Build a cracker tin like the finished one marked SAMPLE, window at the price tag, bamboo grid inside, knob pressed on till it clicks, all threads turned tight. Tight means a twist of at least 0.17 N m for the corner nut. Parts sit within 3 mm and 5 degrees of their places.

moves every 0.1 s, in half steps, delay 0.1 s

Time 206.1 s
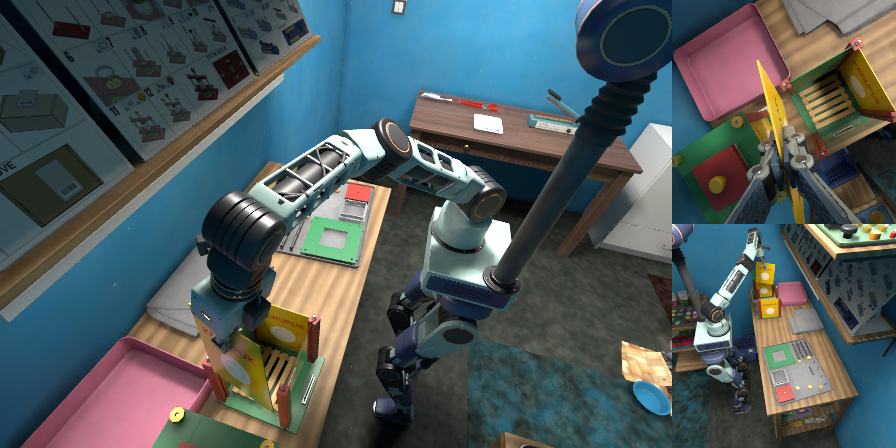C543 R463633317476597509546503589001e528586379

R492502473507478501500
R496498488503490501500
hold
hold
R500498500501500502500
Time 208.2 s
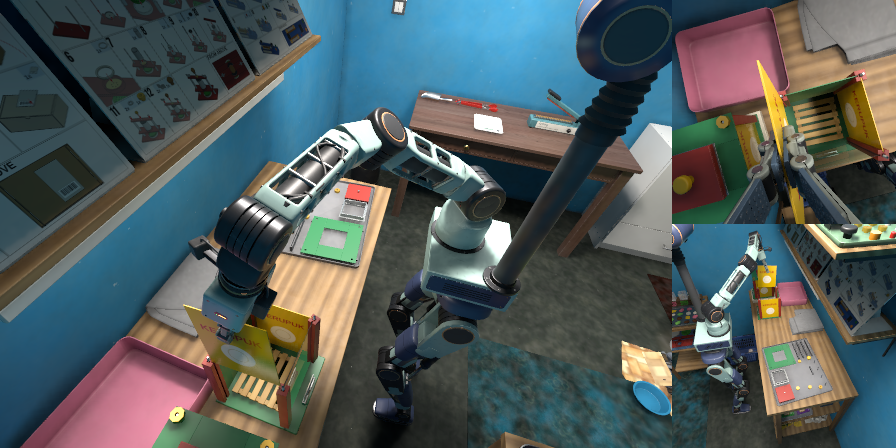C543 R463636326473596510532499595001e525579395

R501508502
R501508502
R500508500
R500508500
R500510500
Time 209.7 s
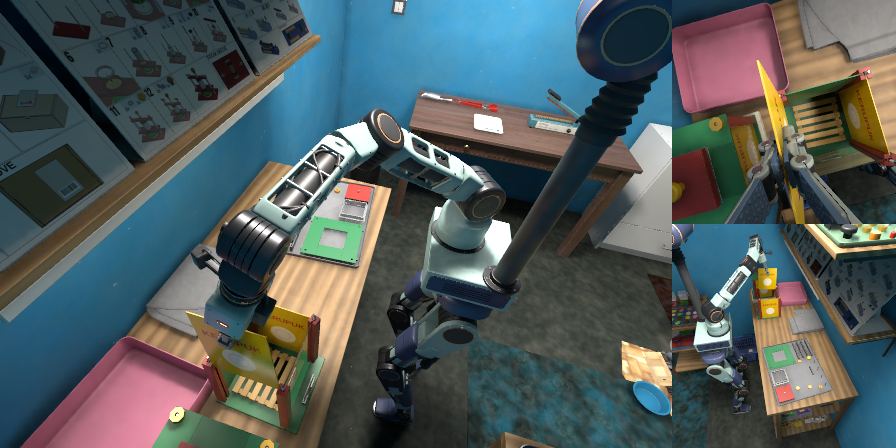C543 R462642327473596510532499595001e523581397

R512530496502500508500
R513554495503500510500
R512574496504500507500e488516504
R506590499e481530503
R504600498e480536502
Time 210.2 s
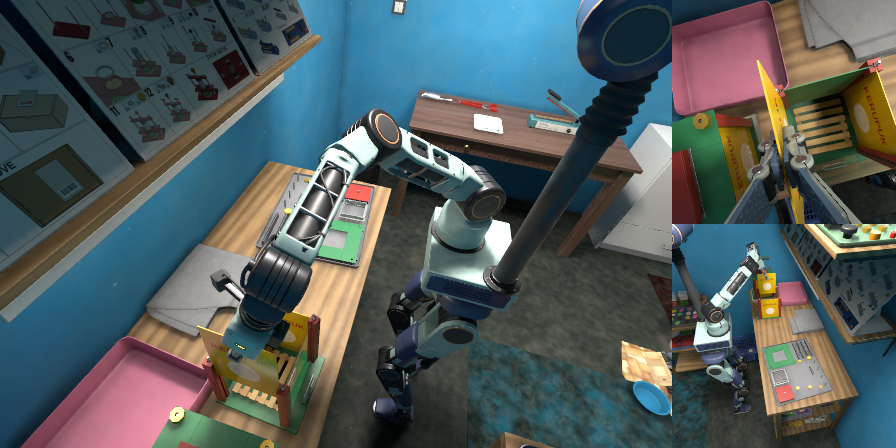C543 R465659326466593513532499595001e521583398

R502602499e481538499
R502602499e480542497
R499592498e484540495
R500580500e487536493
R502554499e491526496
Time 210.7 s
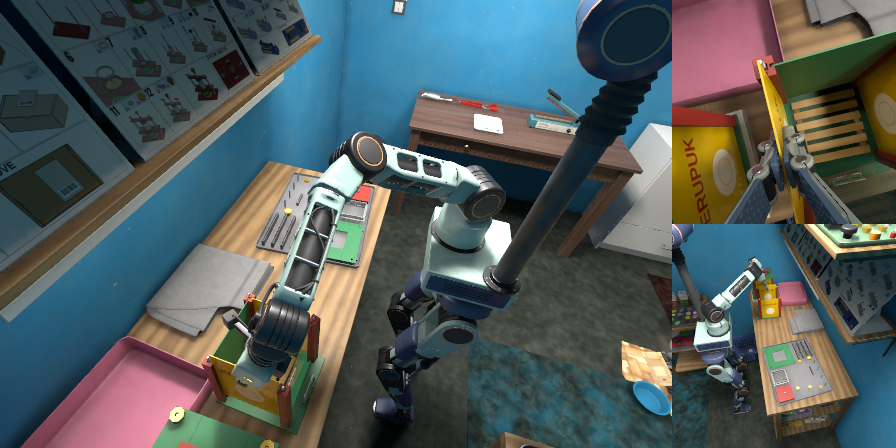C543 R465685326466593513532498595001e517594396

R502528499498500501500
hold
R501502502
hold
R500500500
hold
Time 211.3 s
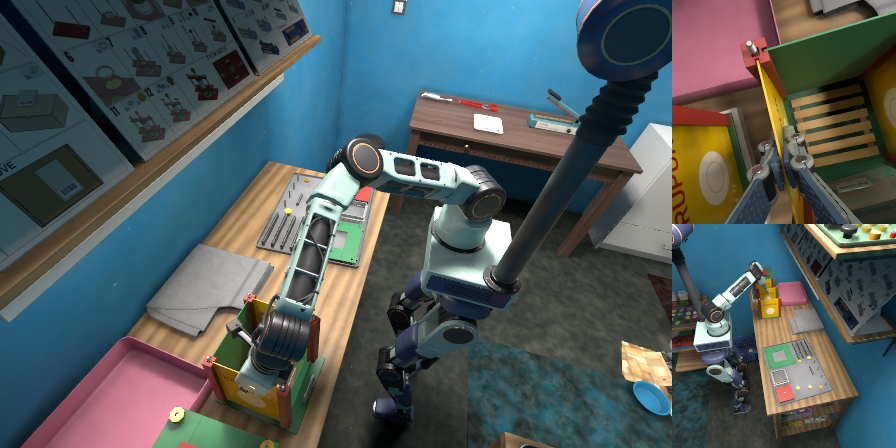C543 R465689326466593512532499595001e516596396

R500500500500498500500
R501500502500498500512
hold
hold
hold
hold
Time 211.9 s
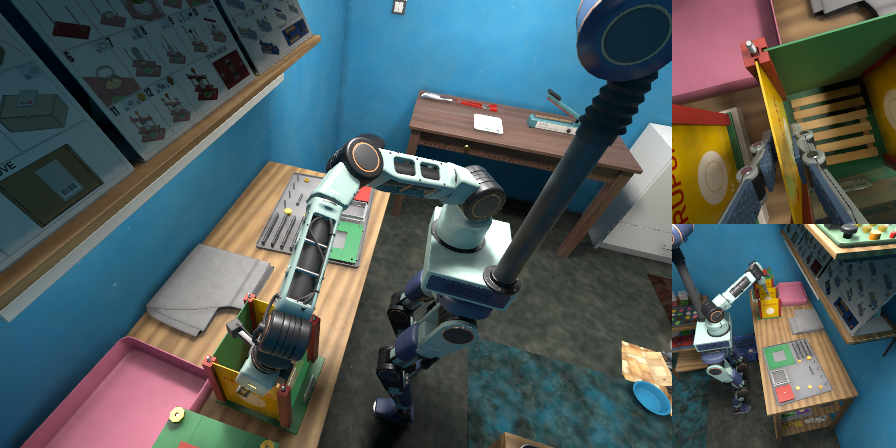C543 R465689326466593512531499595018e516596396

hold
hold
R500484500
R500466500
R500438500
R500418504500498500500
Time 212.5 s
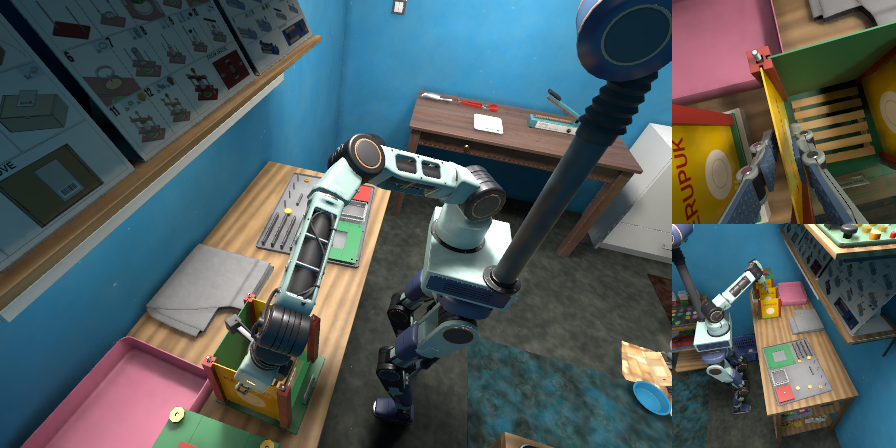C543 R465682326466593512531499595018e517592397

R498406522501496506500e518448529
R495412541505494513500e521442543
R496428548504494516500e522442545
R497452540503494514500
R497476524
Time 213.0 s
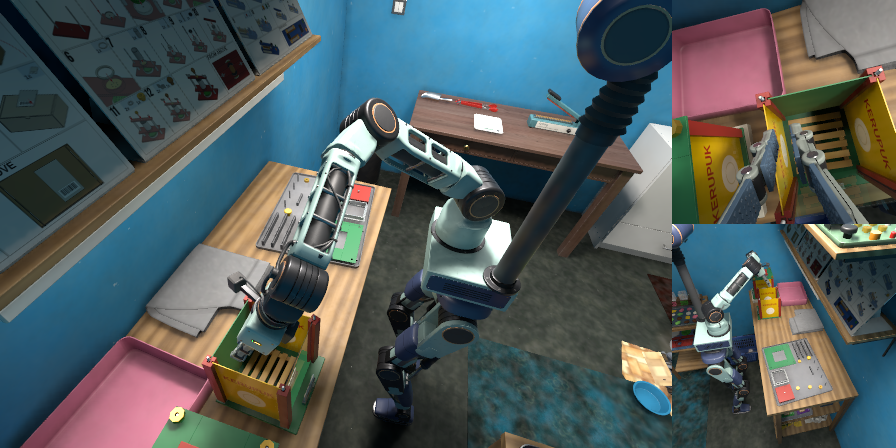C543 R464661335455589512526501597018e523577408

hold
R498500501502500499500
hold
R504502503499500498516
R520504516496506493500
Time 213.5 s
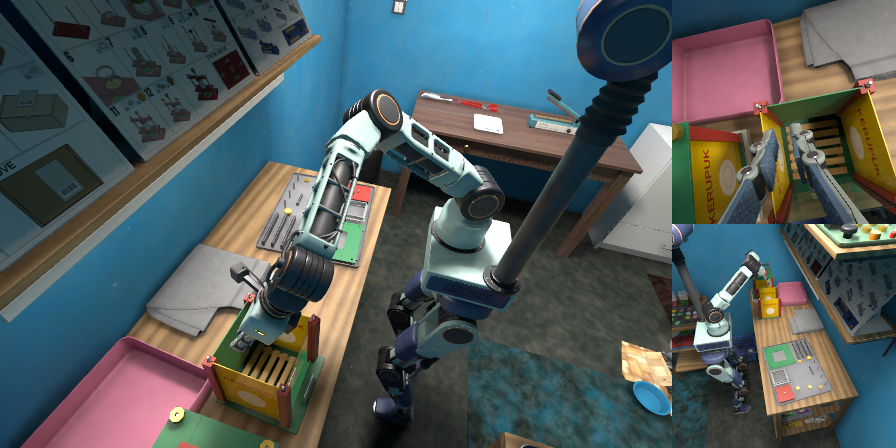C543 R464660337455589512526500597020e523576409

R541508534491512484500
R572512557485522472500
R595516576479530461500e508486595
R602516584482532458500e510492603
R596516580484530458500e513498595
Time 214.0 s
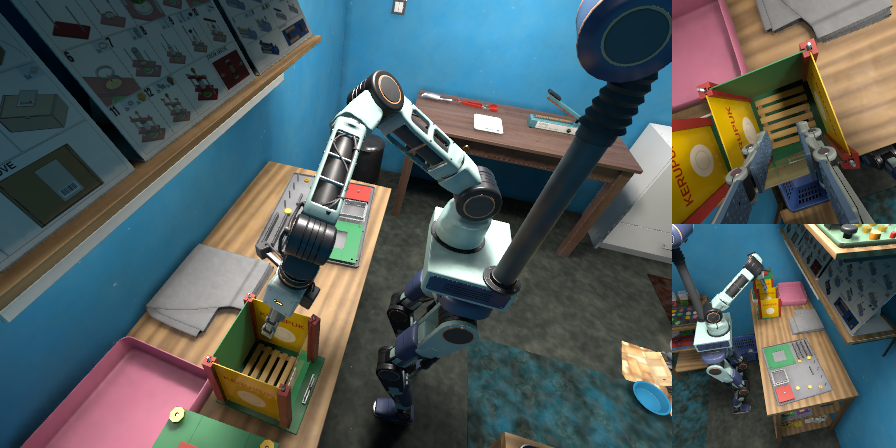C543 R484664353482598506546504589034e526572429

R573512556490524469500e509502568
R547508536495516478500e504506541
R522504515
hold
R502502499501500497500
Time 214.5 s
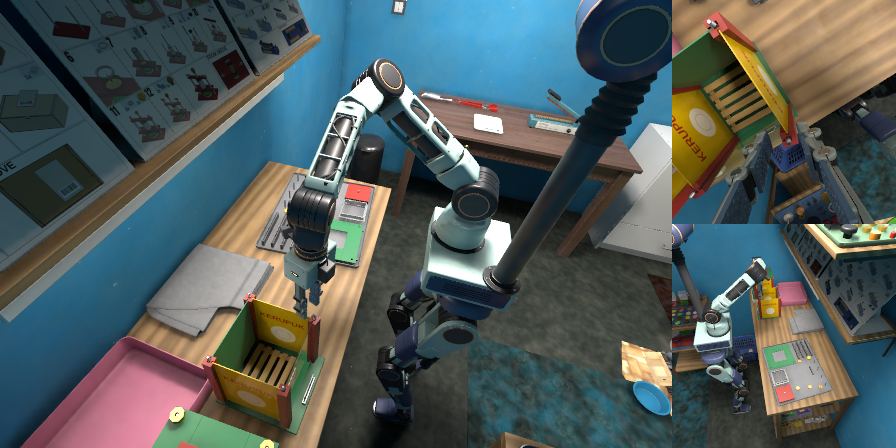C543 R496666362498600501557500582034e528572439

hold
hold
R500504500
R501508502
R501512502
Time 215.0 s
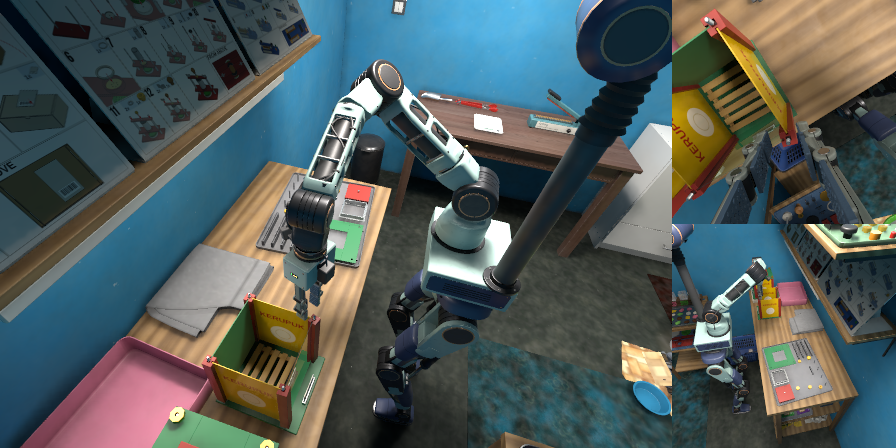C543 R496667362499600501557499582034e527573439

R501512502
R502512499
R502510499498498501500
R500510500
R500510500
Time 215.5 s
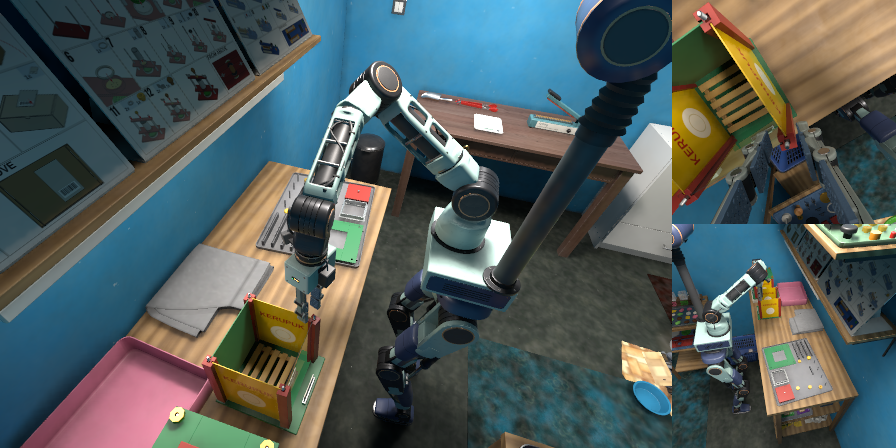C543 R496671362499600501557500582034e527573439

R502512499499500498500
R502512499
R501512502
R501510502
R500510500
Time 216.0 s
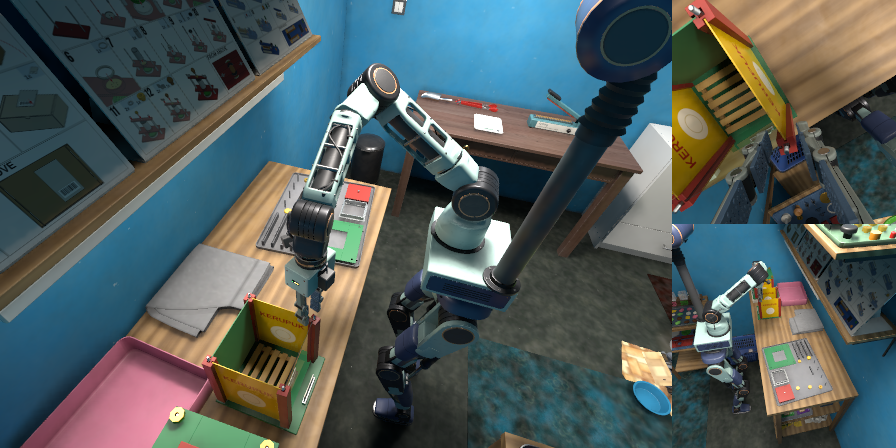C543 R496674362500600500556500583034e526575439

R500512500
R500512500
R500510500
R500510500
R500512500
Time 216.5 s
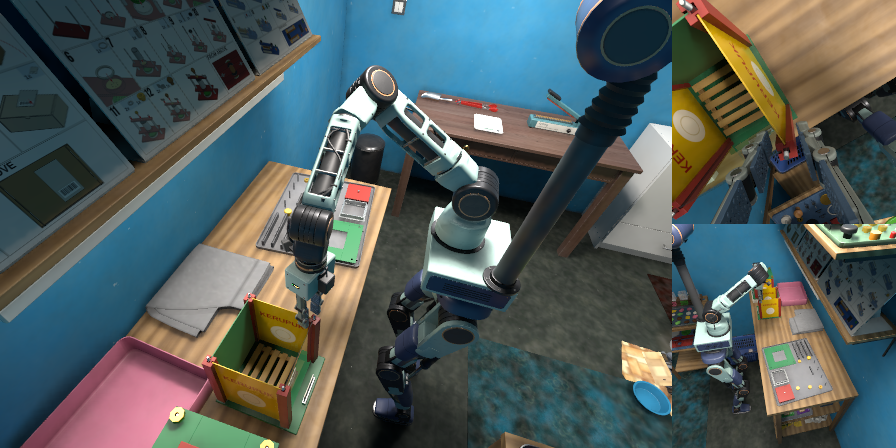C543 R496677362500600500556500583034e525576439

R499510498
R499508498
hold
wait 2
R500500500500500500480
hold
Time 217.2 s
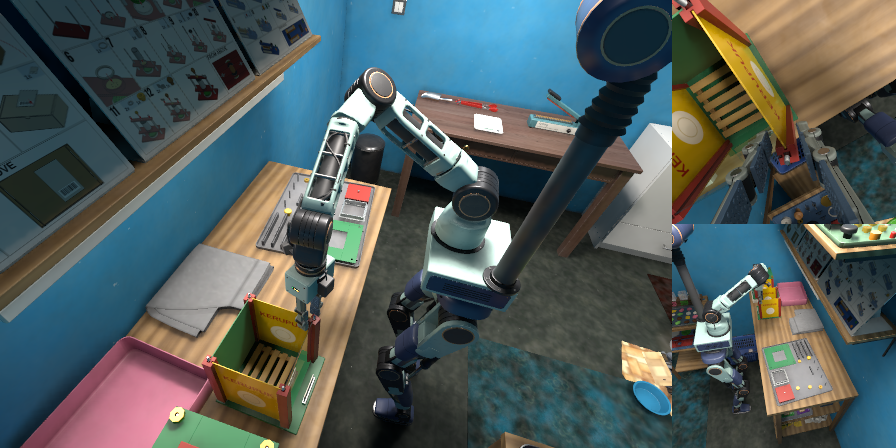C543 R496678362500600500556500583034e524577439

hold
hold
hold
hold
R500498500500496500500
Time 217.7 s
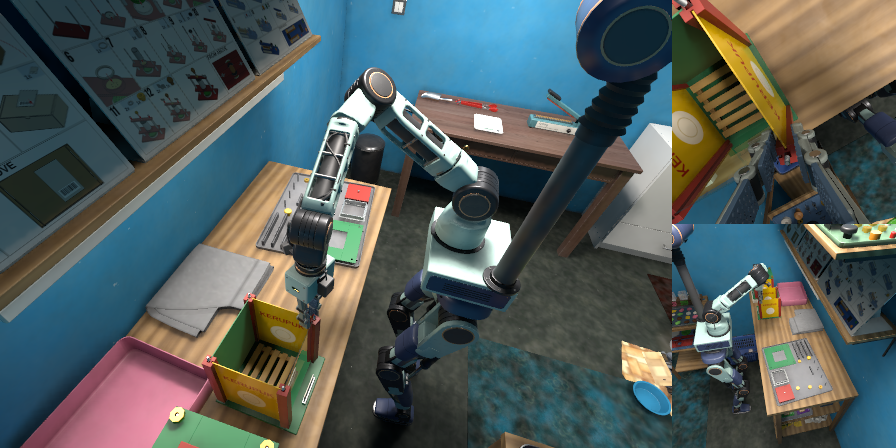C543 R496678362500600500556500583022e524577439

R500498500500490500490
R500500500498486501500
R499500498498482501500
R499498498500478500500e492512507
R499498498501476502500
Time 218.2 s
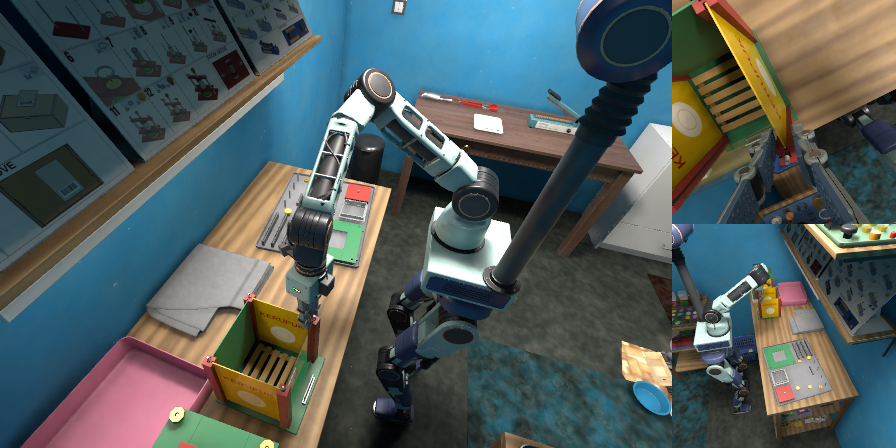C543 R496678361500600500546500589021e523578439

R499500498500480500500
R500500500500484500500
R500500500498490501513
hold
R501498502
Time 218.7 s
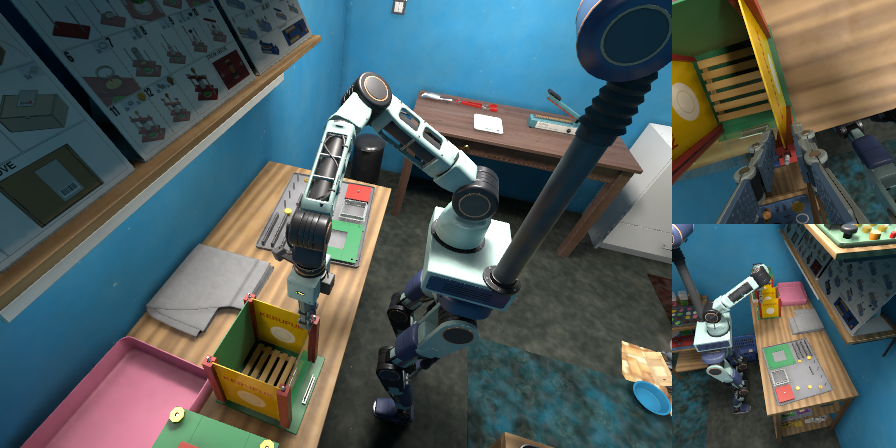C543 R496678361499600500532501595026e522579440

hold
hold
hold
hold
R500488500
R499472498
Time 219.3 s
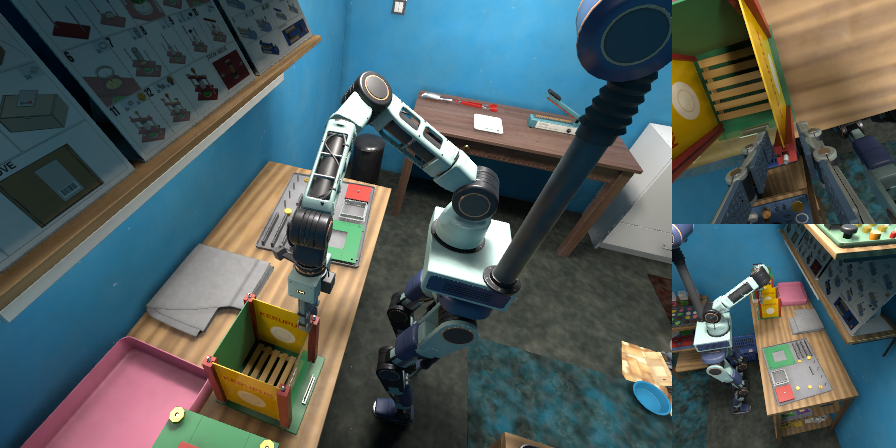C543 R496678361499600499532501595035e523579440

R497454490
R491446475502498499500
R478466434502496499500e481512440
R465490394502494499500e463536402
R459504374503492501500e464546379
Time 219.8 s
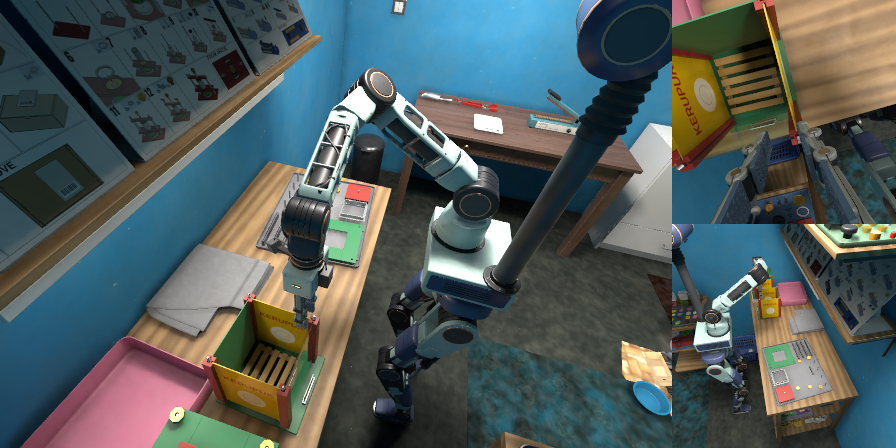C543 R492668351500600500531500595035e520580428

R458504372503492501500e475548373
R463508386501494502500e485550381
R469514405501496502500e496546400
R481520444
R492522481
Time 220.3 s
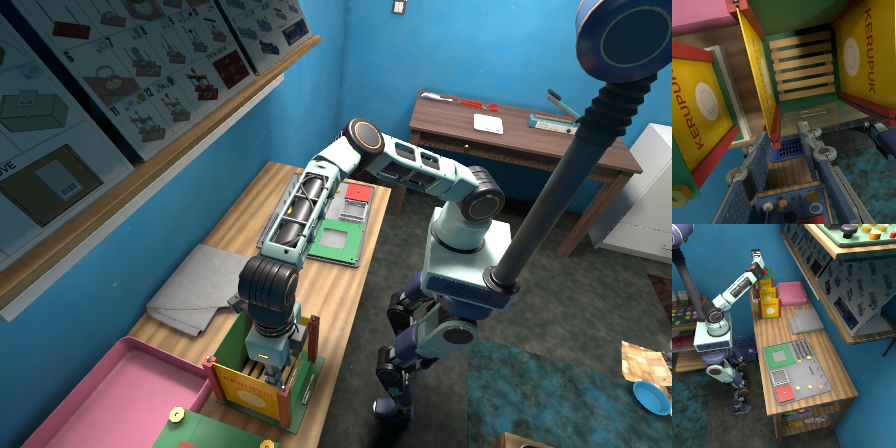C543 R483670321501600503525497597035e516593399

R497514499
hold
hold
R500500500
hold
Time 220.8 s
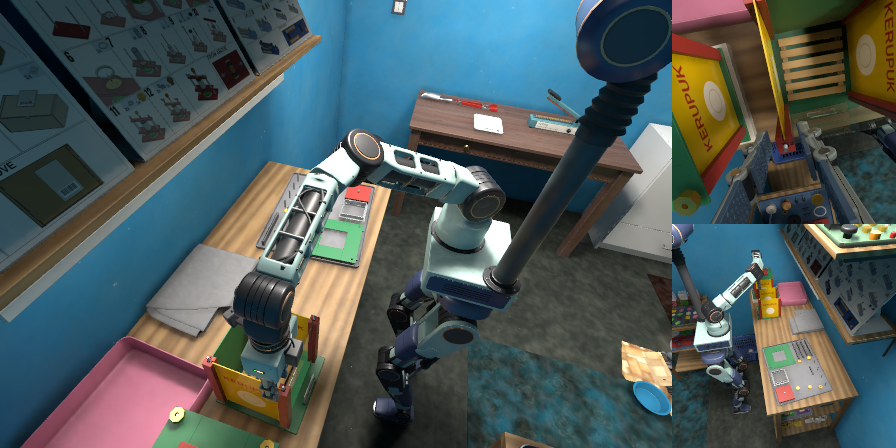C543 R482672320499600502525498597035e516593399

R499504498
R499508498
R499512498
R499512498499500503500
R500510500
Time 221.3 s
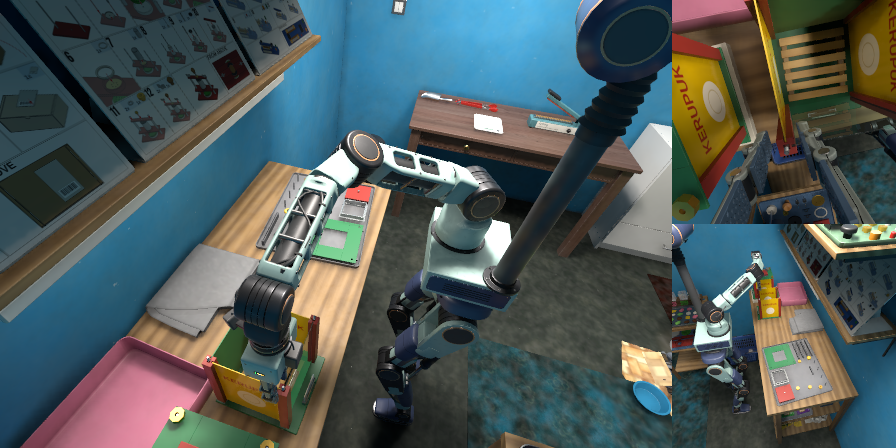C543 R482674320499600502525499597035e516594399

R498510501
R500510500
R500510500
R500508500
R500508500
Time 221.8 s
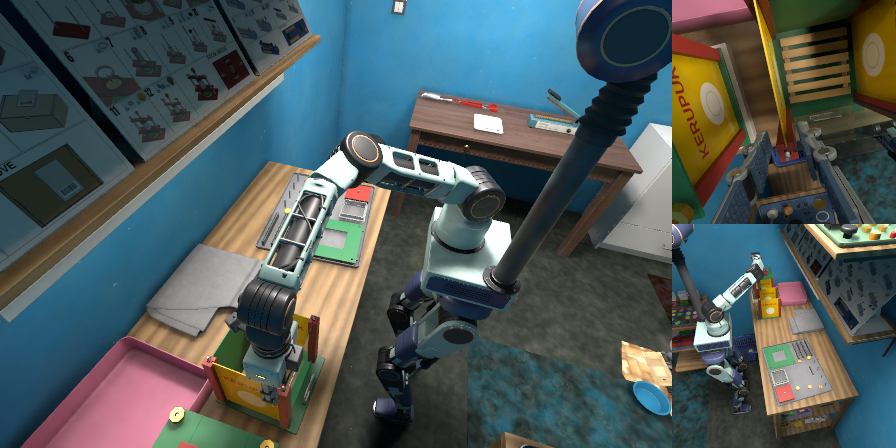C543 R482677320498600502525499597035e516595400

hold
hold
hold
R500500500500500500480
hold
hold
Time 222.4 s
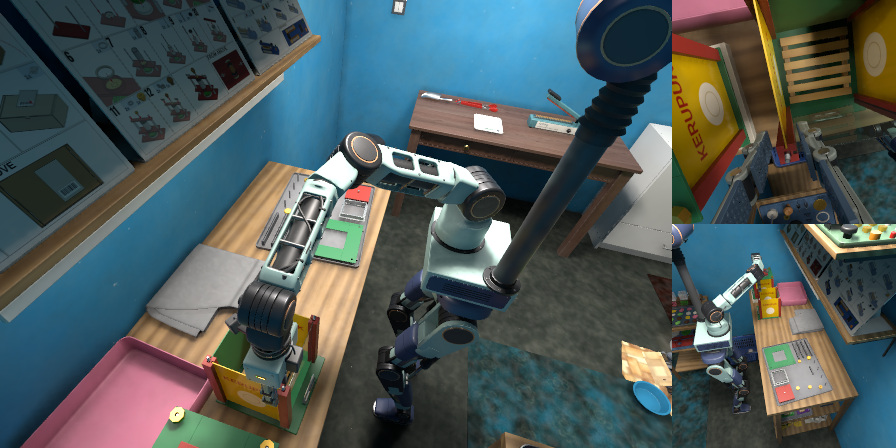C543 R482677320498600502525499597027e515595399

hold
hold
hold
R500500500500502500500
R501500502500506500490
R501500502500508500500
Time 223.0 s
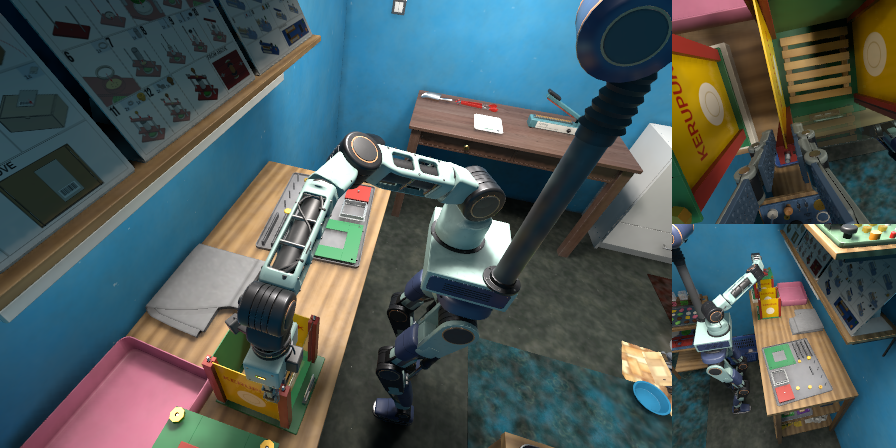C543 R482677320498600502526499596021e515595400

R501500502501508497500
R500500500501506497513
hold
hold
hold
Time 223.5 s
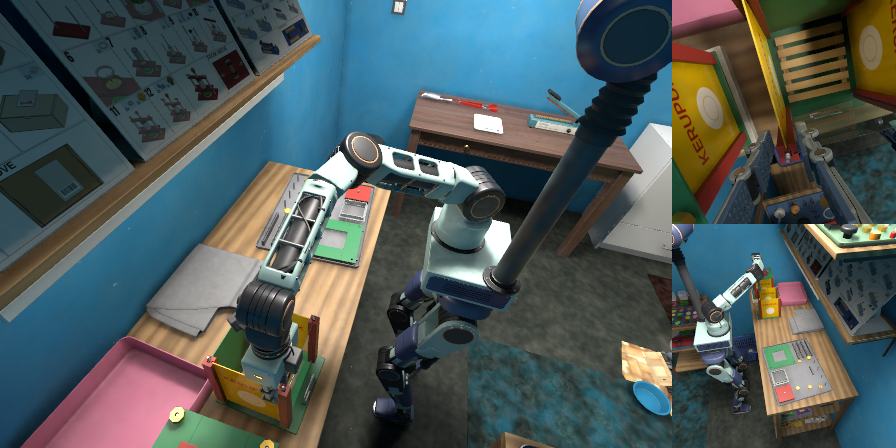C543 R482677320499600502531499595034e516595399

hold
hold
R500486500
R501470502
R501450506501502502500
R502438520500506500500
